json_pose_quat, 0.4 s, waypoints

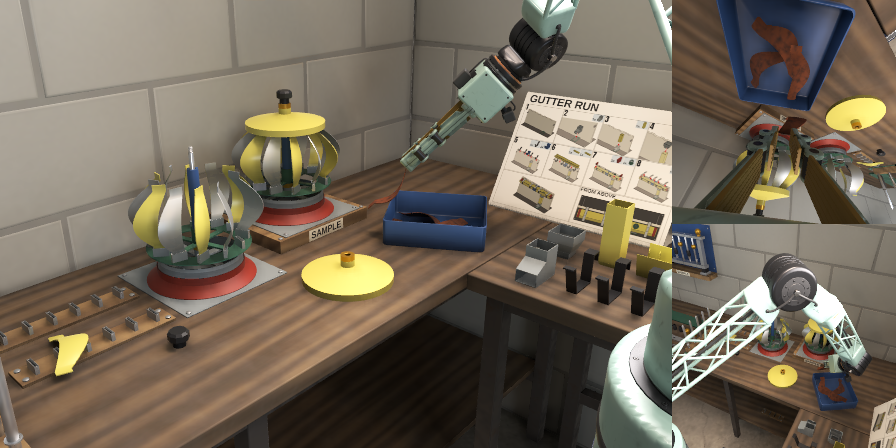R 772 -480 965, 58 37 -72, -54 84 0, 22. Base. Camera -42 624 1371, 64 -67 -38, -73 -69 -1
{"arm": {"position": [0.772, -0.480, 0.965], "rotation": [0.358, -0.263, 0.890, 0.105], "gripper": 0.022}, "base": [0.000, 0.000, 0.000]}

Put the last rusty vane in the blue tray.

{"arm": {"position": [0.713, -0.525, 0.882], "rotation": [0.369, -0.247, 0.890, 0.102], "gripper": 0.011}}
